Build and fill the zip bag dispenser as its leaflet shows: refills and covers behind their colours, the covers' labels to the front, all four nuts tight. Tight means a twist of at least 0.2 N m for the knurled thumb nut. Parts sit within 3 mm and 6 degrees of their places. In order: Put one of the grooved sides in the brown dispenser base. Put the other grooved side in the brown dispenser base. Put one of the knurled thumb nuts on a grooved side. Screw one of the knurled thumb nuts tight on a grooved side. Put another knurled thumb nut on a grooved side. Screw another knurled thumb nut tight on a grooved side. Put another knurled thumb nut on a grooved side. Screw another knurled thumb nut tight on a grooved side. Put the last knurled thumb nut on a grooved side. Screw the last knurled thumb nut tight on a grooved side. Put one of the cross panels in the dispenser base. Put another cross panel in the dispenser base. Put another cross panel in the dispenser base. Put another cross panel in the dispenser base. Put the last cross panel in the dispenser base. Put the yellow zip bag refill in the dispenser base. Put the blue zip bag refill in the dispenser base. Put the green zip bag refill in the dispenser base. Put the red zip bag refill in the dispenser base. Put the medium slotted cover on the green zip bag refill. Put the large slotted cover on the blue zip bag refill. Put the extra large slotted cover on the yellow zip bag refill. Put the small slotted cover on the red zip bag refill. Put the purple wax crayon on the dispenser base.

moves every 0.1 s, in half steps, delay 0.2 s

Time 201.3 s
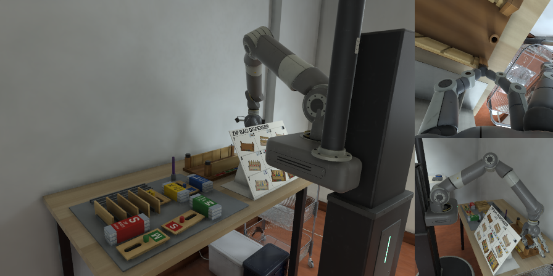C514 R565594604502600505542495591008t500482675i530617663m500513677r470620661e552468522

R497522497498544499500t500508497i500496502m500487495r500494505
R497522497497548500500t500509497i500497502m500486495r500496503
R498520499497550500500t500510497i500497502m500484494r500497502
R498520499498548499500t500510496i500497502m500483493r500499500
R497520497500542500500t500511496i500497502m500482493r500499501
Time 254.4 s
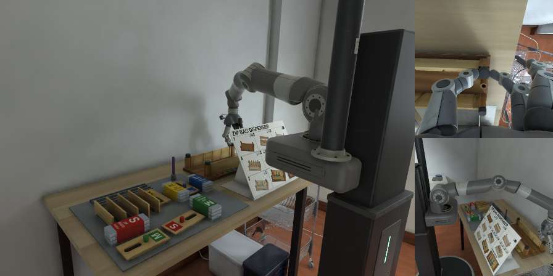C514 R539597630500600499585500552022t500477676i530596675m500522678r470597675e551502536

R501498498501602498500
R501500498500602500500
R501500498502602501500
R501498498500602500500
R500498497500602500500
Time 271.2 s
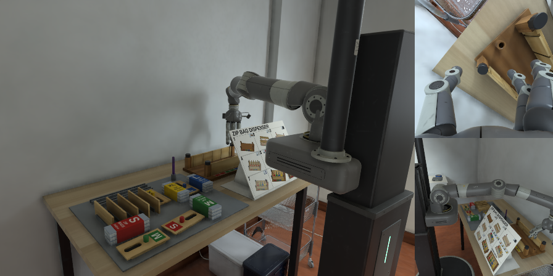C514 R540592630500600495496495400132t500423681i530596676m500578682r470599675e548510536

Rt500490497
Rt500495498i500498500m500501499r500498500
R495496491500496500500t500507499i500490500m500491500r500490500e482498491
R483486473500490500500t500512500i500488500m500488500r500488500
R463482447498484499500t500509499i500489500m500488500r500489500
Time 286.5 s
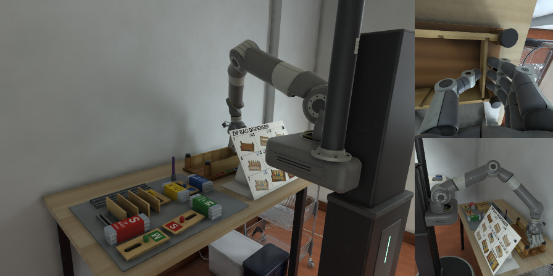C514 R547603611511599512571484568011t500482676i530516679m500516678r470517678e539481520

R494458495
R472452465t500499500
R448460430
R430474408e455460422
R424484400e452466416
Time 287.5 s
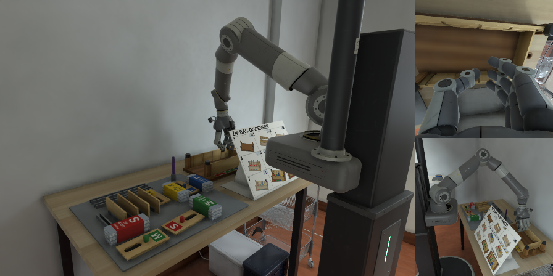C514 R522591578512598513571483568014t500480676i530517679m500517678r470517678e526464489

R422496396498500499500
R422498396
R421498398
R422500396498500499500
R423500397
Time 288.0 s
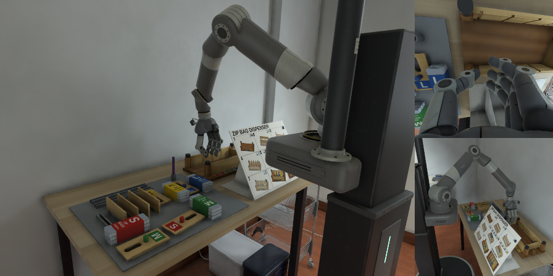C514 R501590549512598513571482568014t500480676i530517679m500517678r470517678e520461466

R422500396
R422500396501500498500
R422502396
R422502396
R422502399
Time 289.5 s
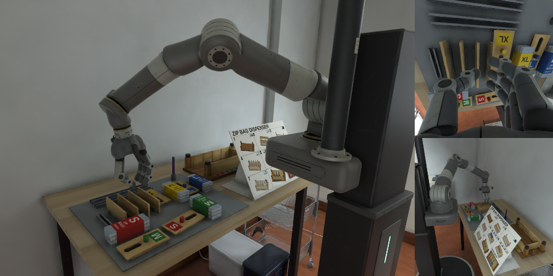C514 R437593464515598514570479568014t500480676i530517679m500517678r470517678e510486422

R472514465
R487510487
R495506493
hold
hold
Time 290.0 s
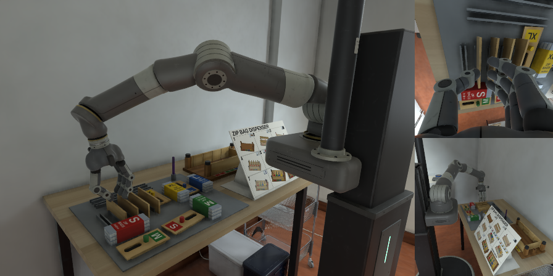C514 R427597452515598514570480568014t500480676i530517679m500517678r470517678e507494422

hold
hold
R500498503
hold
hold
hold
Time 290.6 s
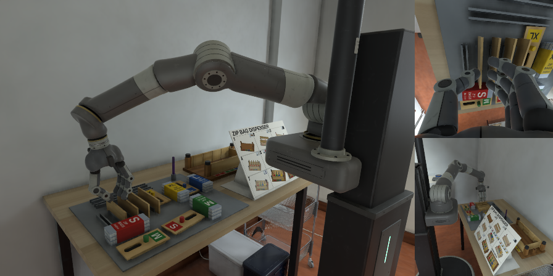C514 R427597451514598514570480568014t500480676i530517679m500517678r470517678e507494422

R500520500
R502538501
R502546501
R500538500
R500522500500500500500
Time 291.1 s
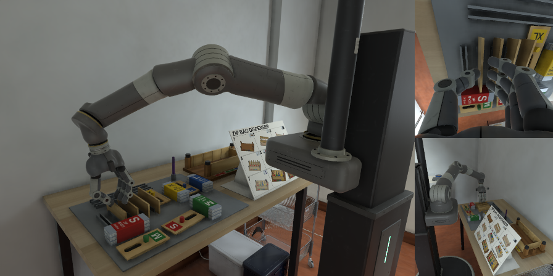C514 R427603451515598514570480568014t500480676i530517679m500517678r470517678e506498422

hold
hold
hold
Rt500505500i500494500m500495500r500494500
hold
Ri500494499m500495500r500494499
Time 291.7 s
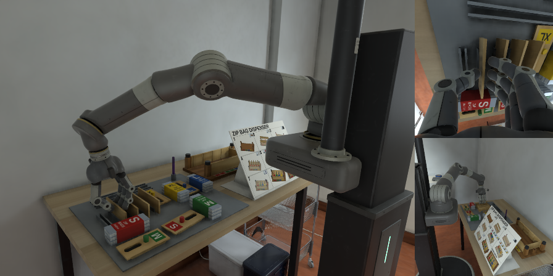C514 R427606451515598514570480568012t500481676i530516679m500516678r470516678e506500422

Rt500505500i500493499m500495500r500494499
Rt500499500m500495500r500495500
Ri500499500m500495500r500499500
Rt500509496i500496498m500497498r500497498
Rt500519491i500493496m500495496r500493496
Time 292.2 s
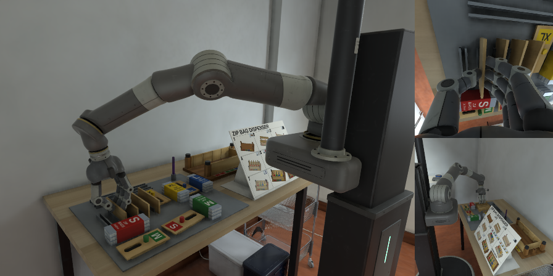C514 R427606451515598514570480568004t500483676i530509679m500509679r470510679e506500422

Rt500525488i500489495m500491495r500490495
Rt500523489r500489495
R502486501t500521490m500490496
R502466501
R508440512
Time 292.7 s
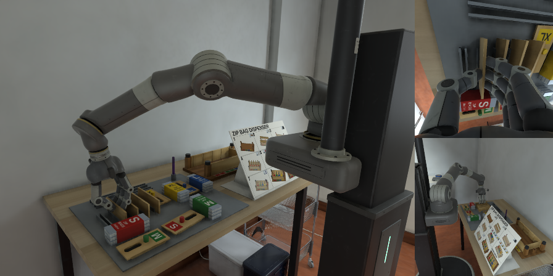C514 R427605451515598514570480568000t500486675i530509678m500510677r470510678e506499422

R521416532
R536410557e526424503
R551420580e530422511
R561438593e528428520
R565450601498500499500e526434528
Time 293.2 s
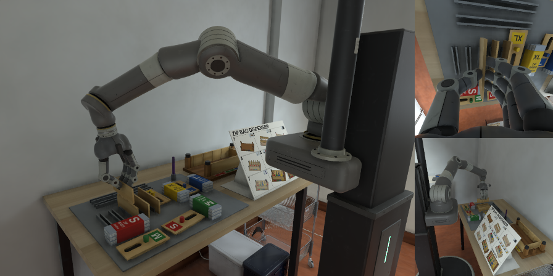C514 R434585463514598514570481568000t500486675i530509678m500510677r470510678e512481423

R569460606
R570468610500502500500
R572474609
R572480609500500500500
R570484610
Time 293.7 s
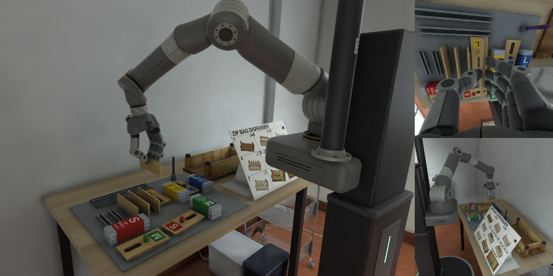C514 R453575492513598512571482568000t500486675i530509678m500510677r470510678e518465433

R570488610500500500500
R570492610500502500500
R572496609
R572500612500500500500
R572504612499500502500e504498562
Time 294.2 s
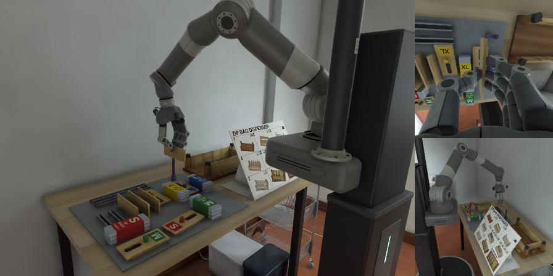C514 R473572522513599512571483568000t500486675i530509678m500510677r470510678e521458449

R573510610e501504565
R572516609
R567526602
R559538593
R543544568
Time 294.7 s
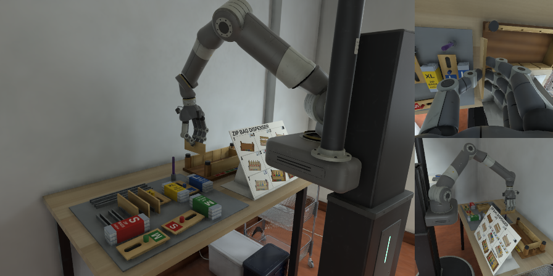C514 R492576552512599511571484568000t500486675i530509678m500510677r470510678e522459468

R522544530
R506532505
R498518499502500501500
R498506499
R500502500
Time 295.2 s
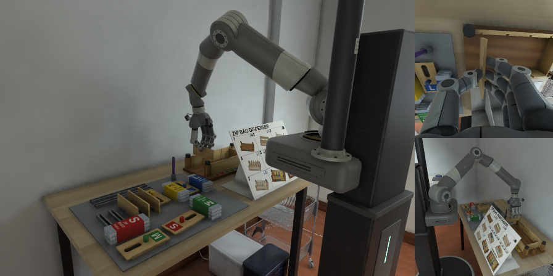C514 R498586561512599511571484568000t500486675i530509678m500510677r470510678e520465477

hold
Ri500488494
hold
R498500499
hold
hold
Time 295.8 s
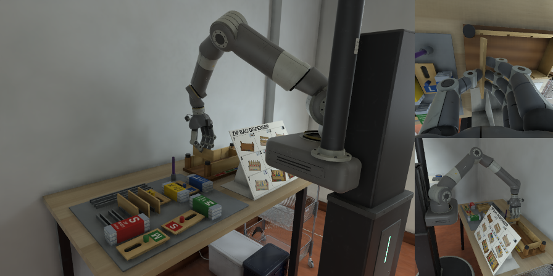C514 R498586562512599511572484568000t500486675i530509677m500510677r470510678e520465476

hold
R497502507
R493504512
R492506509
R497506503
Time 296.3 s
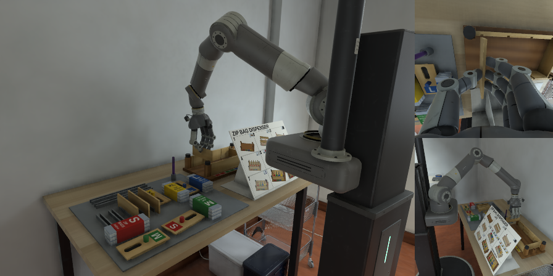C514 R497587563512599511572484568000t500486675i530509677m500510677r470510678e520466477

R500508500
R502510501
R502510501
R502512501
R500510500
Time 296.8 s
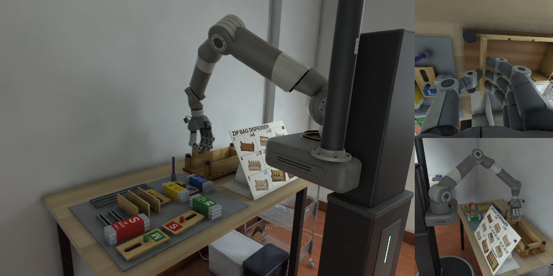C514 R496589563512599511572484568000t500486675i530509677m500510677r470510678e519468478

R500506500
hold
hold
hold
hold
hold
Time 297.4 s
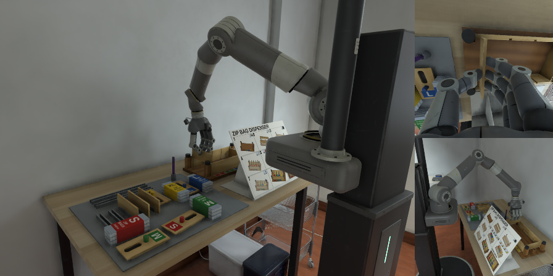C514 R496591563512599511572484568000t500486675i530509677m500510677r470510678e519468479

R500514500
R500530500
R498544499
R498548499
R501542498
R500530500
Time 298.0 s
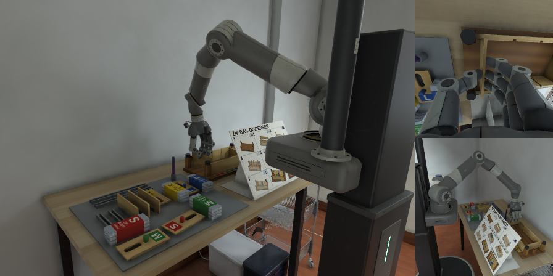C514 R496598563512599511572484568000t500486675i530509677m500510677r470510678e516473481

R498514499
hold
hold
Rt500510496i500494498m500495498r500494497
Rt500499500i500499500m500499500r500499500
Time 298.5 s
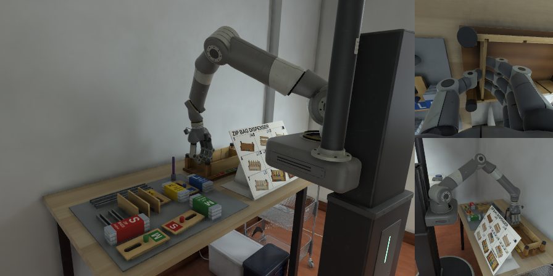C514 R496603563512599511572484568002t500485675i530510678m500510678r470510678e515475482

Rt500498500i500501500m500501500r500501500
Rt500497500i500502500m500503500r500502500
Rt500497500i500503500m500504500r500504500
hold
Rt500499500i500502499
R503500503
Ri500503500m500502500r500502500
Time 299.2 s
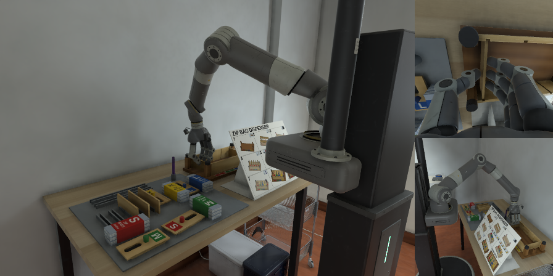C514 R496604563512599511572484568010t500482675i530514678m500515678r470515678e515475482

Rr500502500
R500488500t500499500m500502500r500502500
R500468500i500502500
R489454481
R472452452
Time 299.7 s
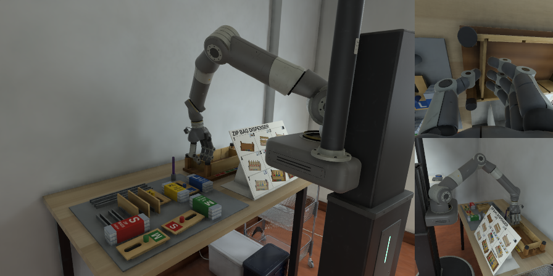C514 R496600563512599511572484568012t500481675i530517678m500517678r470517678e516473481

R453462421
R442474402
R439486394500500497500
R436492392
R436494395501500498500e490504420
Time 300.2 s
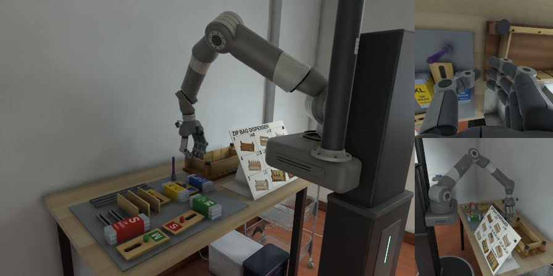C514 R484591542512599511572484568013t500481675i530518678m500517678r470517678e516466464

R437494393501500498500e491508421
R437496393
R436500392
R436502392
R437502393501498498500
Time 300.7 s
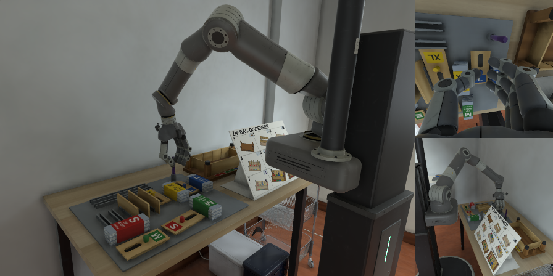C514 R466590512513598512571482568013t500481675i530518678m500517678r470517678e514468443

R437502393
R437504393
R437506393498500499500
R437510393
R439514397500500500500
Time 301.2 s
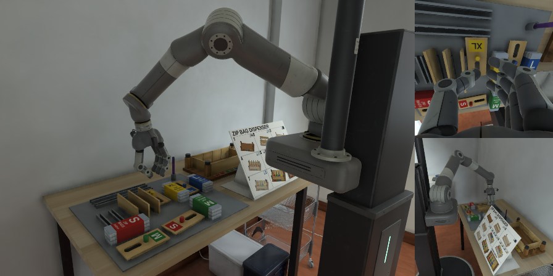C514 R449591482514598513571481568013t500481675i530518678m500517678r470517678e513475429

R444516404
R455518425500500500500
R471518453
R486516479
R495508491
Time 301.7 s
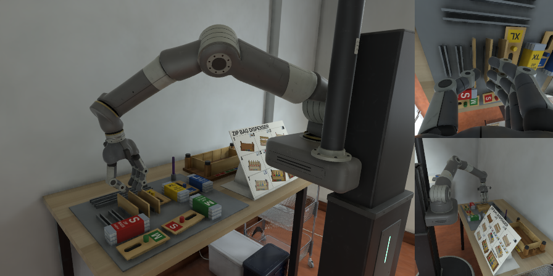C514 R435596460515598514570479568013t500481675i530518678m500517678r470517678e510486421

R499504494
R500500497
hold
hold
hold
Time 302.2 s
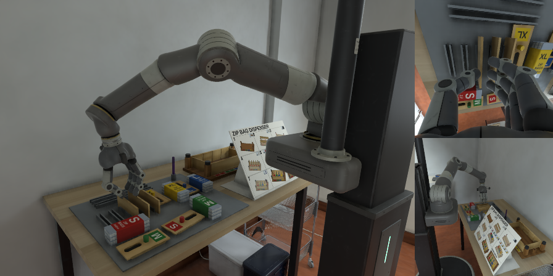C514 R435597458515598514571480568013t500481675i530518678m500517678r470517678e510487421

R500500503
hold
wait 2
R502520501
R502538501
R500544500
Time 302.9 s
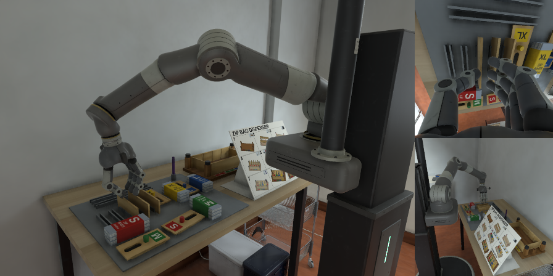C514 R435597459514598514571480568013t500481675i530518678m500517678r470517678e510488421

R500538500
R502522501
hold
hold
hold
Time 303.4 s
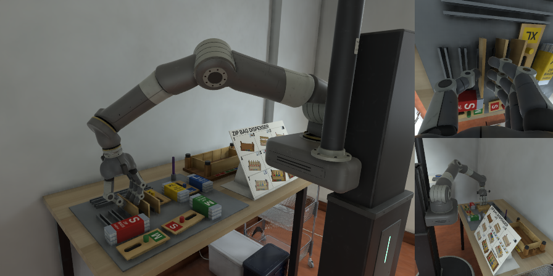C514 R435606459515598514571480568013t500481675i530518678m500517678r470517678e508493422

R500500497t500503500i500497500m500496500r500496500e502506491
Rt500504500i500496500m500495500r500495500
Ri500496500m500495500r500495500
Rt500504500i500496500m500495500r500495500
Rt500504500i500496500m500495500r500495500
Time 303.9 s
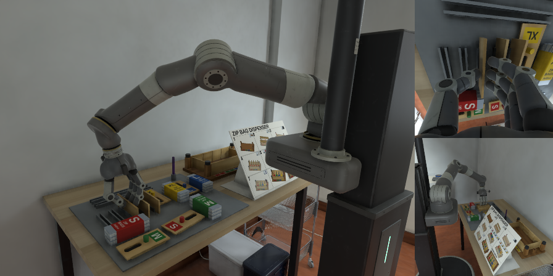C514 R435606458515598514570480568007t500483675i530515678m500513678r470514678e508494421

R500500503t500499500i500496500m500499500r500495500
R502500501i500495500r500500499
R502500501t500505498i500499499m500496498r500497498
Rt500515494i500496498m500492497r500493497
Rt500522490i500493496m500488495r500489495
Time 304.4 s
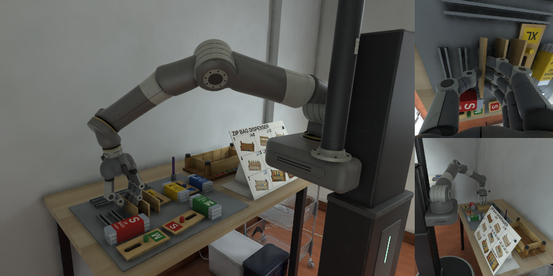C514 R435606459514598514570480568004t500483676i530510678m500511678r470510678e508493421

R500496500t500523489i500490496m500487495r500488495
R500478500
R502456504i500490496r500488495
R510432513
R522418528
